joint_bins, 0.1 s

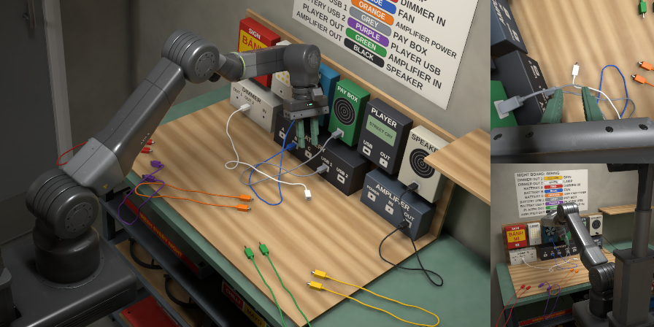R joints -7 65 39 -21 87 117, 749 -58 158, -12 -38 -92, -96 29 0, 28. Torso joints 483. Base. Camera -457 -1137 1357, 53 58 -63, 77 -63 7

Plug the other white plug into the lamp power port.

129 120 140 123 123 140 65 128 128 128 128
